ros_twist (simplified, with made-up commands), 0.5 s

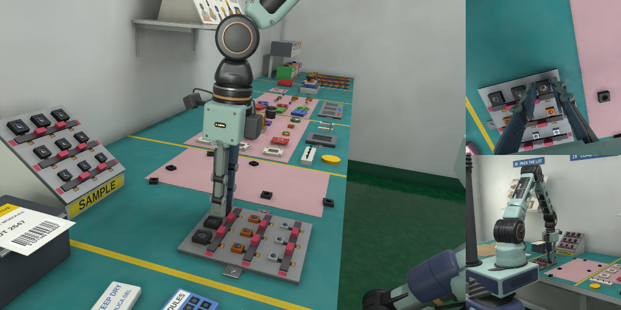R 511 163 30, 1 1 -100, 1 -100 -1, 31. Base. Camera 330 708 330, 28 -90 -34, -94 -32 8

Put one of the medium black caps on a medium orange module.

twist: {linear: {x: -0.001, y: -0.003, z: 0.027}, angular: {x: 0.00, y: 0.00, z: 0.00}}
gripper: {position: 0.032}
cmd_vel: {linear: {x: 0.000, y: 0.000}, angular: {z: 0.000}}
